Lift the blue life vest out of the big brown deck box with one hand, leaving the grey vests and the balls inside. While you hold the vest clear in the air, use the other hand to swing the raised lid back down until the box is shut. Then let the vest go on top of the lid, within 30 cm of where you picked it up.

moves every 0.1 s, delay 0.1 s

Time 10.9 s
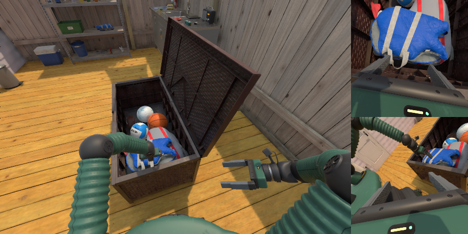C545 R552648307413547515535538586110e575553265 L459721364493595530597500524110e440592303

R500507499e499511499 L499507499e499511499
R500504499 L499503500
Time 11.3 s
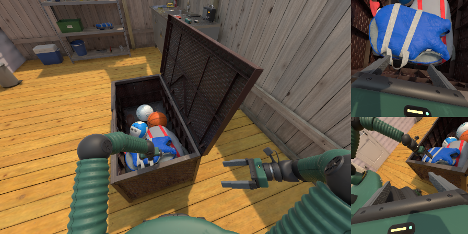C545 R552647307413547515535538586110e574554264 L460720364493595530597500524110e440592302

hold
L499510498496500499464
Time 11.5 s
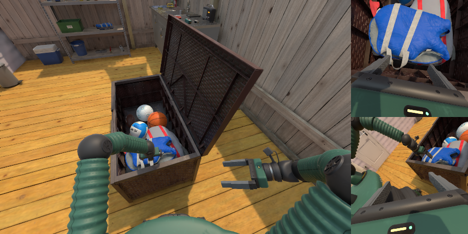C545 R552647307413547515535538586110e574554264 L460720364493595530597500524110e440592302

L499521497491500498500
L499533495487500497500
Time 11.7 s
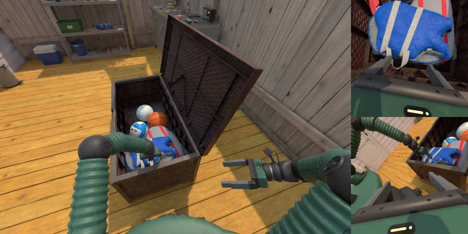C545 R552647307413547515535537586110e574554265 L459723363493596526597500524095e438594303

L500539494484501496500
L500538494484501496500
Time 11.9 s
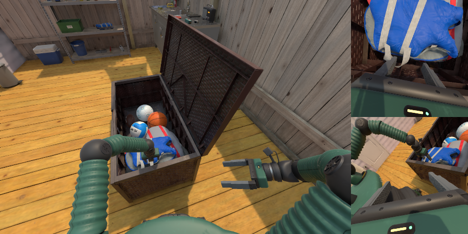C545 R552647307413547515535537586110e574554264 L459730362496599516597501523074e435603305

L500532494487500496500
L499527496492500498500
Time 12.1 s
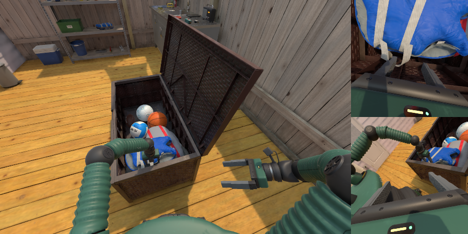C545 R552647307413547515535537586110e575554264 L460738361499600504597500523074e432615307

L499523498496500499500
L500522499498500499500
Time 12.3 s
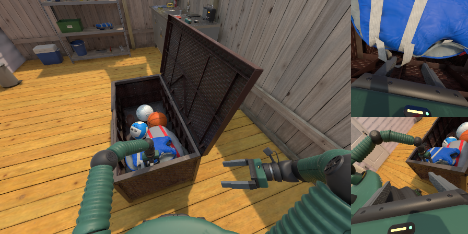C545 R552647307413547515535537586110e574554264 L459744360500600498597500523074e433624307

L500521499
L500520499499500500500
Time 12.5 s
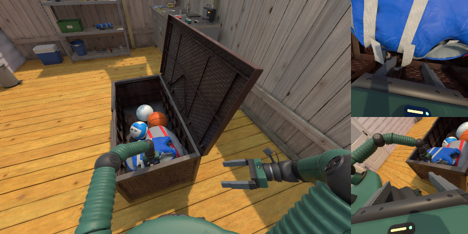C545 R552647307413547515535537586110e574554264 L459749360501600497597500523074e434630307

L500516499498500500500
L500509499
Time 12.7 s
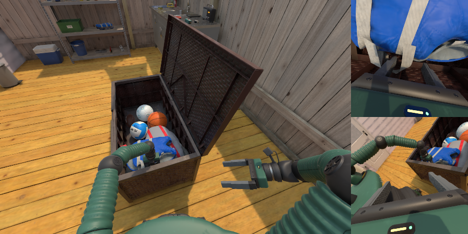C545 R552647307413547515535537586110e574554264 L459754360501600495597500523074e436634307

hold
L500499500
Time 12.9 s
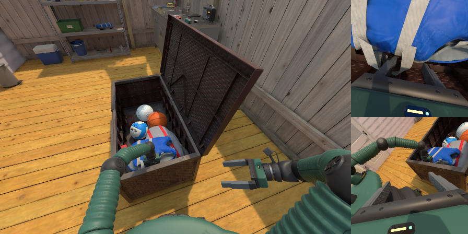C545 R552647307413547515535538586110e574554264 L459755360501600495597500523074e437638307

hold
L500499500500500500460
L499498499500500500460
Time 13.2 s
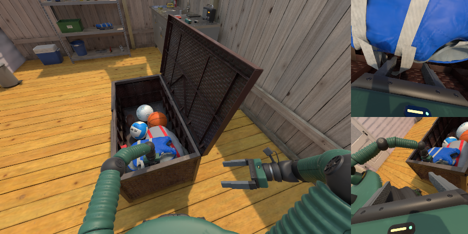C545 R552647307413547515535537586110e574554264 L460755360501600495597500523074e437638307

L498498499501500500460
L497499499501500500460
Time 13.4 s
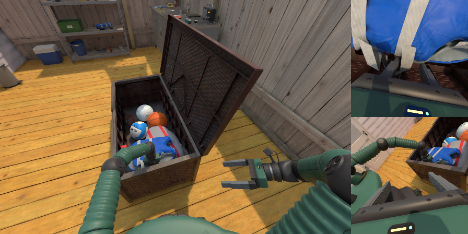C545 R552647307413547515535538586110e574554264 L459755360501600495597500523050e437638307

L498499499500500499464
L498499499
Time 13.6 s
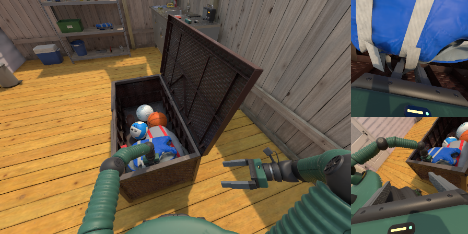C545 R552647307413547515535537586110e575554264 L459755360501600495597500523026e436637307

L497499499500500500500
hold
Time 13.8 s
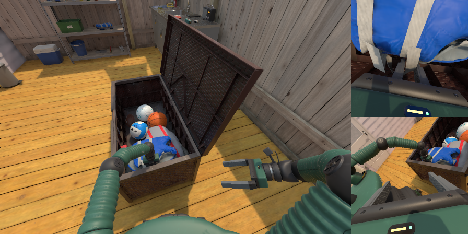C545 R552647307413547515535538586110e574554264 L458755360501600495597500523025e436637307

hold
R500497502501501501500 L497487503502499500500
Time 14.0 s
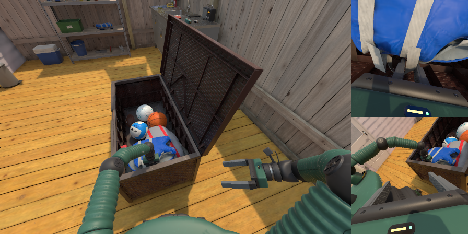C545 R552647307413547515535538586110e574554264 L458755360501600495597501522024e436637307

R501495504502501502500 L496473508504498500500
R503493505503502503500 L496461512506498500500
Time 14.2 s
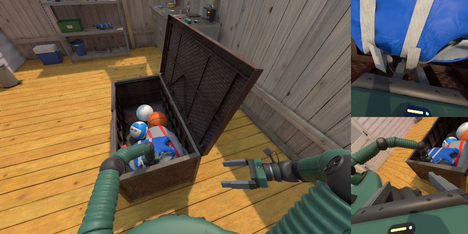C545 R552647307413546516535537586110e575554264 L458754360500600495597501523024e436635307

R504492507503503503500 L497456514507498501500
R505490509504504504500 L498454515508498501500
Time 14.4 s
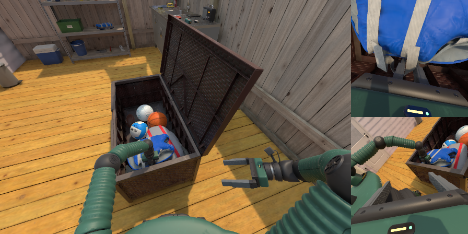C545 R553646308412544518535536586110e576554265 L457746362500600500597500524023e433628307

R506489511505504505500 L497452516508498501500
R507489512505504506500 L495450519509498502500
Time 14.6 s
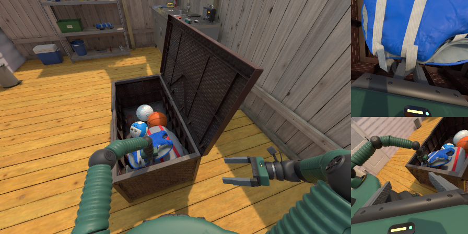C545 R554644310411541521537535586110e576555265 L457737366498600505597500525021e432620307

R507488513505505506500 L494449523511498503500
R507488513506505506500 L493447526513498504500
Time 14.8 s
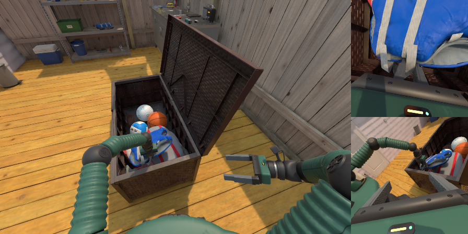C545 R556642314410535526538534586110e579556266 L455724371496599512596500527020e431608305

R506488512506505506500 L493446527514499504500e507461491
R507488512505505506500 L492444526515499504500
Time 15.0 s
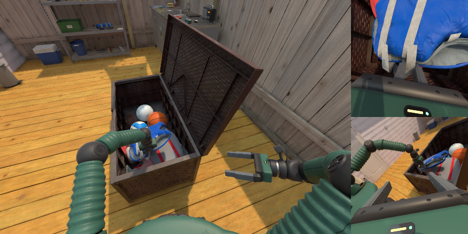C545 R557639317410530531540531586110e581557266 L454713376493598521596500529019e432599303

R508487512505505506500 L492443523515498505500
R507487512506504506500 L493442518513498504500
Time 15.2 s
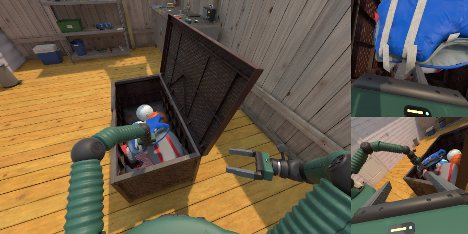C545 R558638319410526534541531586110e581558266 L453705380492595528596500529019e432595302

R507488512506504506500 L495442513512499504500
R507487512506505506500 L494441507510500503500
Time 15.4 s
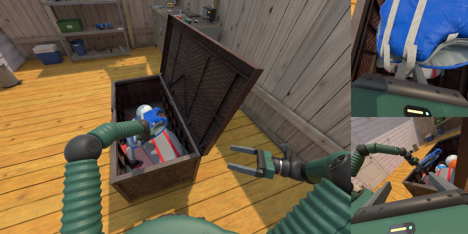C545 R560635322410521537542529586110e583559267 L451693385488592537595500531018e434587298

R507487512505505506500 L495440502509500503500
R507487512505505506500 L495439497508499503500
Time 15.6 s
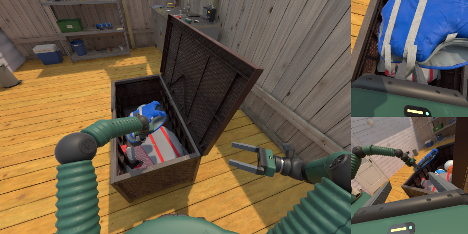C545 R562632325410514542544527586110e585561268 L450678386486588544595500531018e434576291

R507488512505505506500 L496440495508499503500
R508488512506505506500 L493441492508500503500
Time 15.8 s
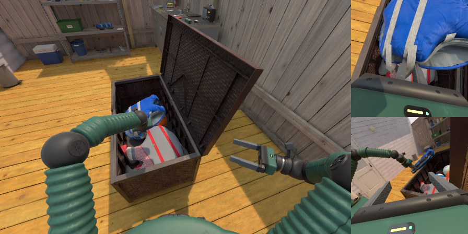C545 R563630328411510544545526585110e586561268 L449669386484586548595500531017e435573289

R508487512506505506500 L490442490509500502500
R507487512505505506500 L482446486509499502500
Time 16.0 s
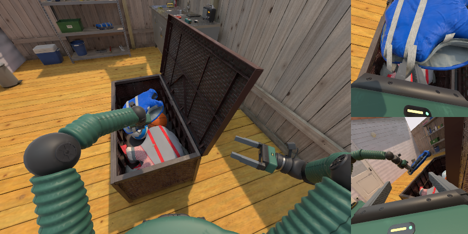C545 R565628330412504548547525585110e587562269 L448656385482583552595500531017e435566282

R507487512505505506500 L473451481508498503500
R508487512506505506500 L464462475505495502500
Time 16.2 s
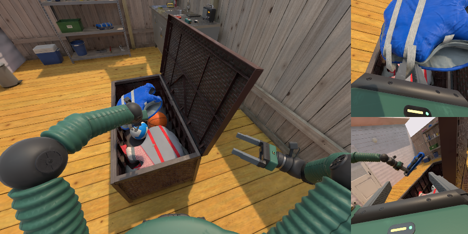C545 R567626333414498551549524584110e589564270 L445645382481580557595500532017e435559274

R508487511506505506500 L457472471503492501500
R507488511505505506500e509507500 L453484469501492501500
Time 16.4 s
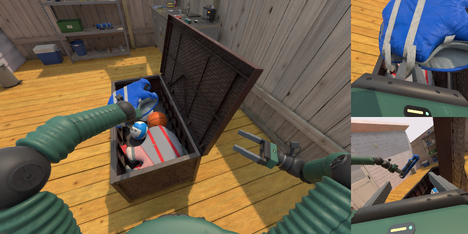C545 R569623337416491554551522583110e591566271 L436636375478577559593500536017e436553262

R507488512505505506500e512507496 L450492468501492501500
R508487512505505506500e514508494 L449497468501492500500
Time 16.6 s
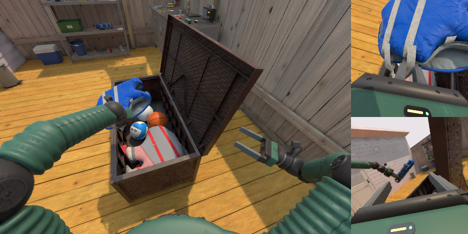C545 R570621339418487556553522582110e592566270 L429633371475577558592500539017e436551258

R508487511506505506500e513507495 L449498468501493501500
R508487511506505506500e511508498 L449499468501493501500
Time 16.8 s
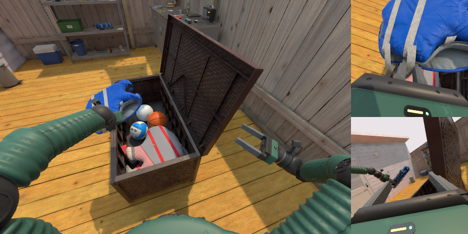C545 R573618342421480558555521581110e596568269 L416633362472577557589499545017e437548251

R508487512505505506500 L450499467501493501500
R508488511505504506500e509508499 L450499467501493501500
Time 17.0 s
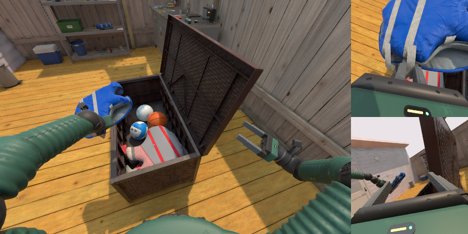C545 R574616344424475560556520580110e597569269 L408634357470577556588500548017e437548249

R508488511505504506500e512509497 L450498467501492501500
R510487511505505506500 L450498467501492501500
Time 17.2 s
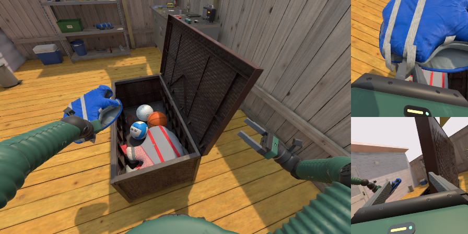C545 R576614347427470561557520579110e599571269 L397634351467577554585500552017e438547245

R509487511505505506500 L450498467501493501500
R508488511506505506500 L450499467501493501500
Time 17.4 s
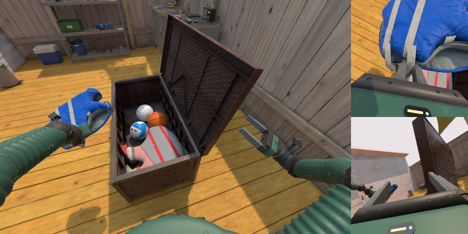C545 R578612350430464562559520578110e601573268 L387634344464577552582500557017e438547243

R508488511506505506500e508510500 L450499467501493501500e487502489
R509488511505505506500e511510497 L451498467501493501500e481503486
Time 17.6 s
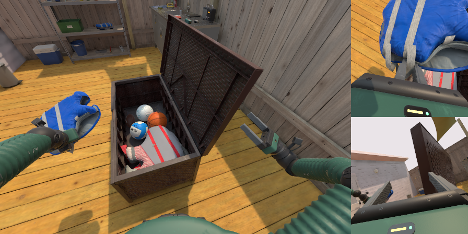C545 R580609352434459563561519577110e602574269 L376635337462578550579500561017e436547241

R509487510505505506500e509509498 L451498466502493502500e477505483
R508488509505504505500 L451498467502493502500e475507482
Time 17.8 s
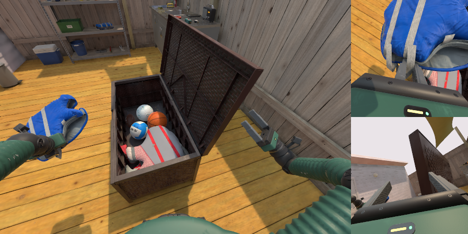C545 R582607355438453563563519575110e605576268 L366635330460578548576500565017e432548238

R507490508504504505500 L451499468502493501500e476508483
R506492507503503504500 L453498469501493501500e479508486
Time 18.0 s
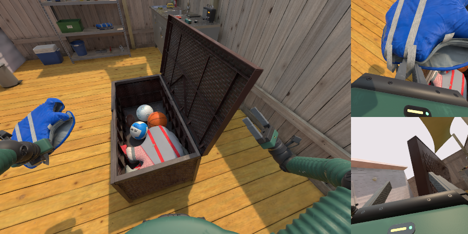C545 R583605358442449563564518574110e606578269 L356635324457577546573500568017e426549234

R505493505503503503500 L457498471501494502500e483508489
R504494504502502503500 L467498477501495502500e488506493
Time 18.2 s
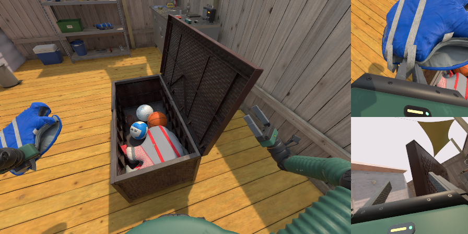C545 R585603359445446563565519573110e607579270 L346636317455578544570500572016e421551230

R503496502501502502500 L477497484502497502500e493504496
R502497501501501501500 L488497491
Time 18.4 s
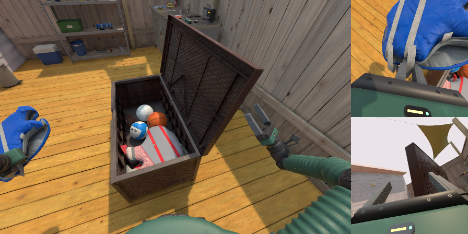C545 R586602360447443563566519573110e607580270 L338636312453578542567500574016e417553228

hold
hold
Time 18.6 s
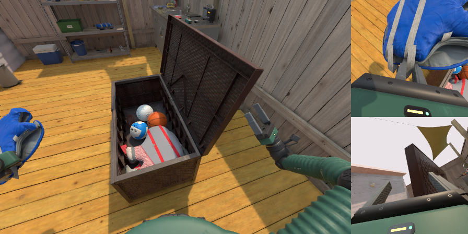C545 R586602361448443563567519572110e607580270 L335636310452577542566500575016e416554227

hold
hold
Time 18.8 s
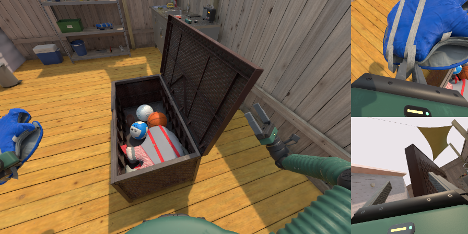C545 R586602361448443563567519572110e607580270 L335636310452577542566500575016e416553227

hold
R501498497 L501496500
hold
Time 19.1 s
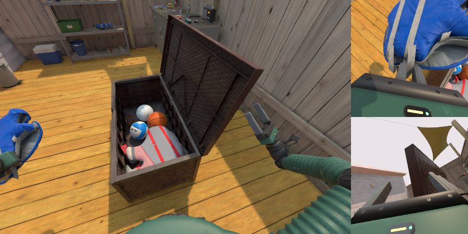C545 R586602361448443563567519572110e607580270 L335636310452577542566500575015e416553228

L501496500
hold
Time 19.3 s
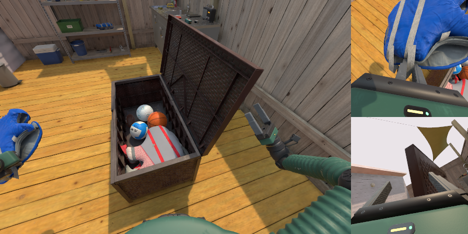C545 R586601360448443563567519572110e607580270 L335636310452577542566500575015e417553228

hold
R496496510 L500496499502500502500
R491493523
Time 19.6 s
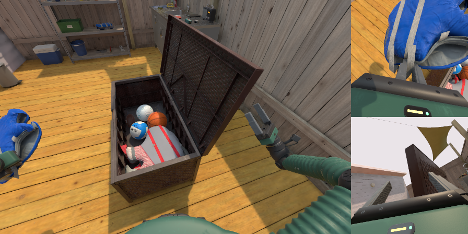C545 R586601361448443563567519572110e607580271 L335636310452577542566500575015e417553228

R485491535500500501500
R483490541
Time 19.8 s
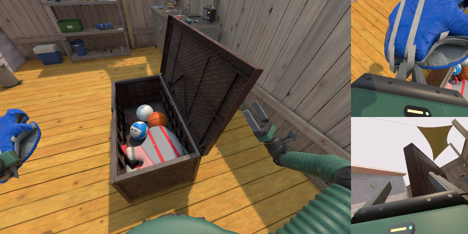C545 R584600365448442563567519572110e606581272 L335636310452576543566500575015e417553228

R483488539
R484487533499501500476
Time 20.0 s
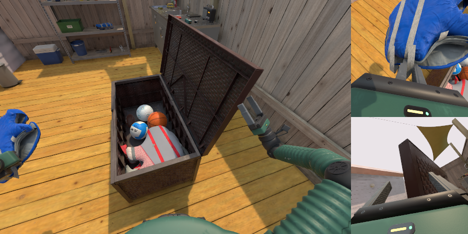C545 R579598376448442563566519573110e604584279 L335636310452577542566500575014e417553227

R483485526
R480484519500501499500
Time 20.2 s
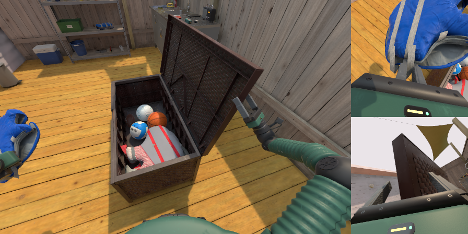C545 R577596381448442563566519572110e602584280 L335636310452577542566500575014e417553227

R474487505502500495500
R467490490503500492500 L501497499
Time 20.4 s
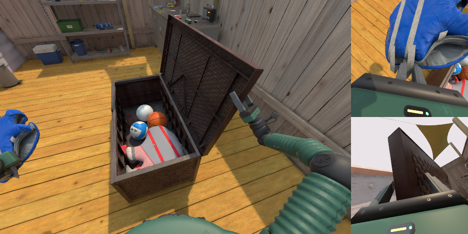C545 R572593386448442563567519572086e600583282 L335636310452577542566500575014e417553227

R459490484503499491500
R457491482503499491500
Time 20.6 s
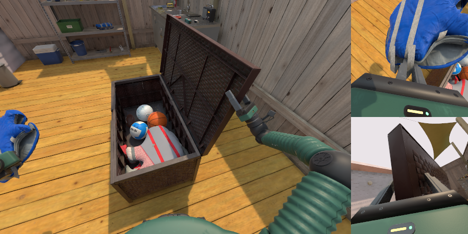C545 R564592384445445563569513572087e596578280 L335635310452577542566501575014e416553227

R458493483504499491500e483481497
R457494483504498490500
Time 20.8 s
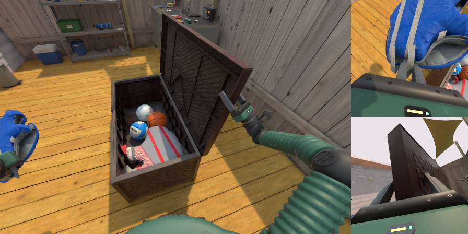C545 R558591382442447562569509572087e595576280 L335636310452577542566500575014e417553227

R452496482504498489500
R447498480505499488503
